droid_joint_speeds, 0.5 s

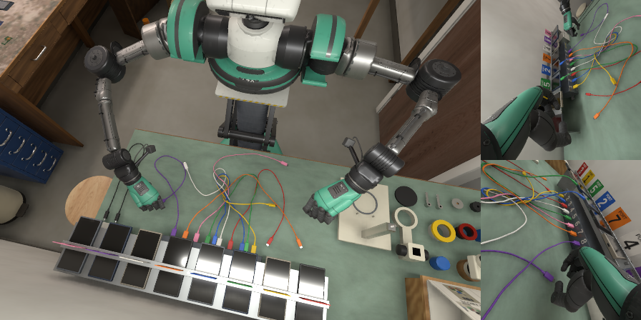R joints 53 68 -64 99 90 -43 -36, 504 -262 35, 9 -3 -100, 57 82 2, 11, tips 17 27 106, 18 64 107, 6 44 74, -10 40 66, -21 39 60. L joints 93 84 -81 118 97 -54 -40, 483 281 230, 33 15 -93, -42 91 0, 14, tips 17 -26 106, 17 -68 108, 6 -44 75, -10 -40 66, -21 -39 60. Torso joints 264. Base. Camera 672 90 909, -41 -9 -91, -20 98 0

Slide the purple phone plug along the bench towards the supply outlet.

[-0.01, -0.01, 0.00, -0.01, 0.01, 0.01, -0.01, 0.88, 0.000, -0.009, 0.004, -0.003, 0.014, 0.005, -0.001, 0.000, 0.003, -0.001, -0.001, 0.003, -0.001, 0.000, 0.003, 0.00, 0.00, 0.00, 0.00, 0.00, 0.00, 0.00, 0.84, 0.000, 0.000, 0.000, 0.000, 0.000, 0.000, 0.000, 0.000, 0.000, 0.000, 0.000, 0.000, 0.000, 0.000, 0.000, 0.000, 0.000, 0.000, 0.000]
